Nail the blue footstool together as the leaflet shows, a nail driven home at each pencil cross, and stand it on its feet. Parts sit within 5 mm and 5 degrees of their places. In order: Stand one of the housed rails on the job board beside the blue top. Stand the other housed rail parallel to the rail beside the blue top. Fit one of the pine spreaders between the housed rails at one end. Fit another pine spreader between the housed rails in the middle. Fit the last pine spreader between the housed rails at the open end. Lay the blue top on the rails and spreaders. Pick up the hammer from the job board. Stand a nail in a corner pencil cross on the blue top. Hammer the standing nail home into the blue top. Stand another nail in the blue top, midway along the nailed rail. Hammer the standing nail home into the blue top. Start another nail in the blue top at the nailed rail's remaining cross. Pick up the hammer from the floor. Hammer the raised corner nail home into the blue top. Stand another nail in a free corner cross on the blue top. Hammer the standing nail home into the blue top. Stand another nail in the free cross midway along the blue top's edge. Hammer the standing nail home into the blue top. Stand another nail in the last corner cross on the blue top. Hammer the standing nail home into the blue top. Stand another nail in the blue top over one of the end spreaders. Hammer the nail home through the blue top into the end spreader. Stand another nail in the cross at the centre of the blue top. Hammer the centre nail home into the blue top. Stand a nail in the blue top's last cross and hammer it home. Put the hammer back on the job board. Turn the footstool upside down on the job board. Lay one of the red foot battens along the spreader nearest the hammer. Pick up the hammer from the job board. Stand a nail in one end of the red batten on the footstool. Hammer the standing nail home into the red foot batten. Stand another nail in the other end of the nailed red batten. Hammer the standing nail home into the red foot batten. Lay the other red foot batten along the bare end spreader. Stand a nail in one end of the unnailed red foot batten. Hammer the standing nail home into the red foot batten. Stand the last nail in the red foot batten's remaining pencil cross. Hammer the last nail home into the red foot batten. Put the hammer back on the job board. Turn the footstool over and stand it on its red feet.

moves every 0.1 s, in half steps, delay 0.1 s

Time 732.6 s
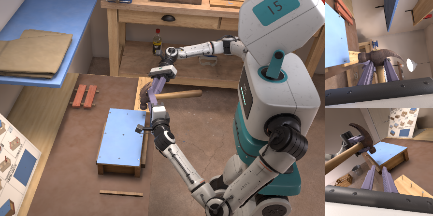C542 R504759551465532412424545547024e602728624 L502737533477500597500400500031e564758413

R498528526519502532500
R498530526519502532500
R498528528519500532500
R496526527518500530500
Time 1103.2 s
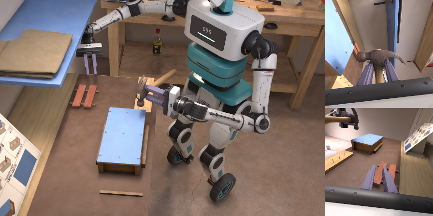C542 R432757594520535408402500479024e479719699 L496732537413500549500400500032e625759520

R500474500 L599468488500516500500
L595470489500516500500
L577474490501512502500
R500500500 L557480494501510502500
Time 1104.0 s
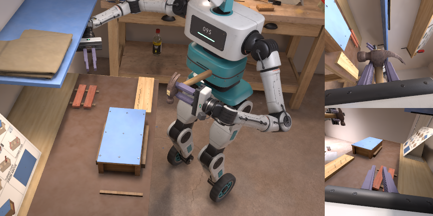C542 R432753594520535408402500479024e479717700 L522724533421500561500400500032e640754518

hold
B499500500
B490500500
B476500500
B465500500
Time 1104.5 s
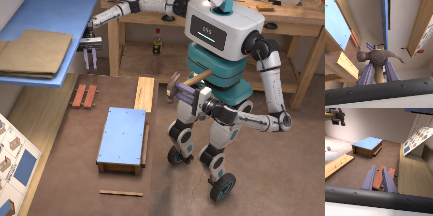C542 R434753595520535408402500479024e482718703 L523725534421500561500400499032e643754521

B465500500
B476500500
B492500502
B501500510
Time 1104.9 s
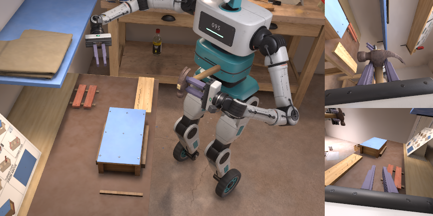C542 R444752604520535408402500479024e490717710 L534724544421499561501400500032e651754528

B503500521
R502498499 B501500533
L504496501 B500500544
R501500497 B500500554
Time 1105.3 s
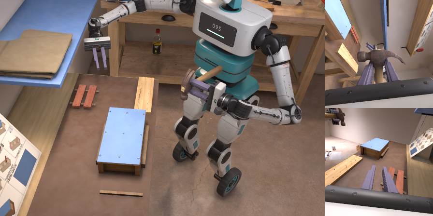C542 R446753592527535410404500471024e482717698 L540724538416500555500400500032e660754533

B500500562
B499500569
R502498499 L503498501 B499500573
B500500576
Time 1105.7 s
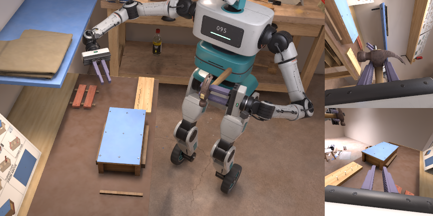C542 R456753562544535417412500453024e471718673 L559724528407500538500400500032e679754547

B500500577
B500500576
L501498502500500500500 B500500573
B500500568
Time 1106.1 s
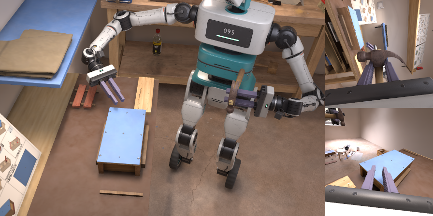C542 R476753530562535430425500434024e465718642 L584724521401500515500400500032e696754567

L498498501 B500500562
L498496501 B500500554
R499500503 B500500544
B500500533
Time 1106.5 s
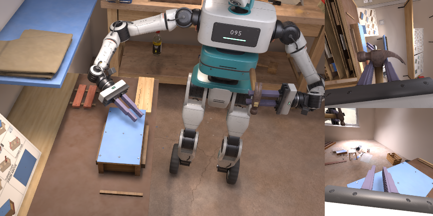C542 R496753509574535442438500422024e465718619 L604724520400500497500400500032e705754584

R496500501 L498498501 B500500521
R496500501 B500500510
R497500503 L496498501 B503500502
B510500499
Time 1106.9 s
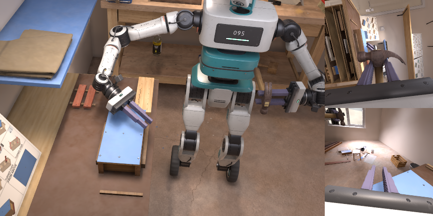C542 R503753504577535446442500418024e465717613 L610724520400500491500400500032e707754588

B518500500
B526500500
B534500500
B541500500
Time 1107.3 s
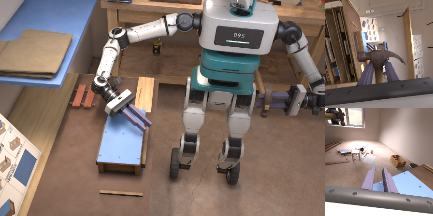C542 R501753496576535445442500419024e464717603 L609724511400500492500400500032e706754577

B548500500
B553500500
R499500498 B558500500
B562500500
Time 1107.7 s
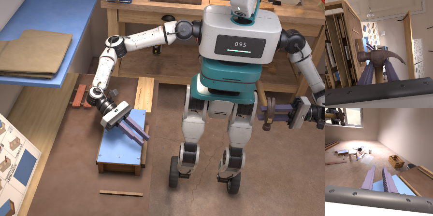C542 R499753474576535446442500419024e462717580 L607724490400500492500400500032e704754554

B566500500
B568500500
B570500500
B571500500
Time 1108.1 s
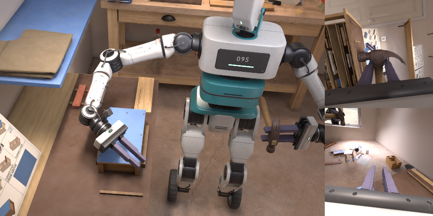C542 R497753445576535446442500419024e459717551 L604724461400500492500400500032e701754525

B570500500
B568500500
B566500499
B564500499
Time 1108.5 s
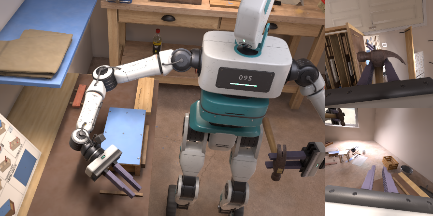C542 R494753415576535446442500419024e456717521 L601724430400500492500400500032e698754494

B560500500
B554500500
B548500500
B542500500
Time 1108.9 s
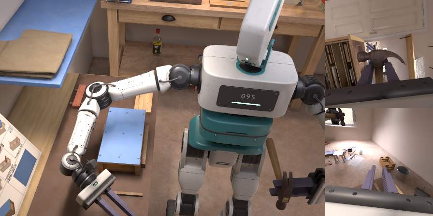C542 R491753389576535446442500419024e454717497 L598724405400500492500400500032e696754470

B536500500
B528500500
B520500500
B512500500
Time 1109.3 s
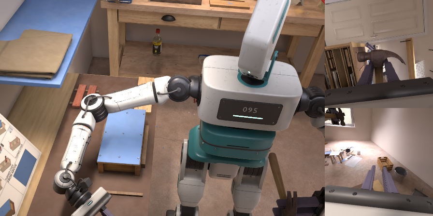C542 R490753375576535446442500419024e453717484 L597725390400500492500400500032e694754457

hold
B500500495
B500500488
B500500479
